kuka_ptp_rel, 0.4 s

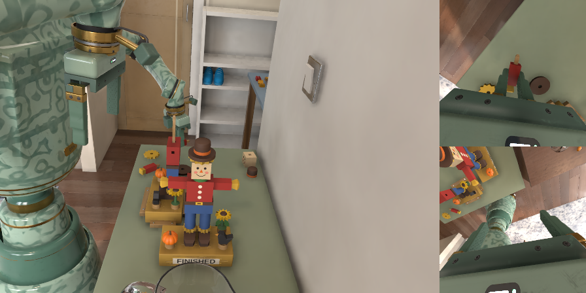R joints 124 57 -94 121 -107 125 -159, 361 -243 394, -9 0 -100, 0 -100 0, 110. L joints 42 65 -65 119 79 -94 -56, 374 325 62, 11 8 -99, 67 -75 1, 19. Torso joints 340. Base. Camera 604 -717 635, -7 88 -48, 99 12 8

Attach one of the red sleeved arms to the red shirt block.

L: PTP_REL {A1 2.30, A2 -1.03, A3 -0.10, A4 2.73, A5 1.97, A6 -2.63, A7 -8.14}
L: GRIP(12.6)
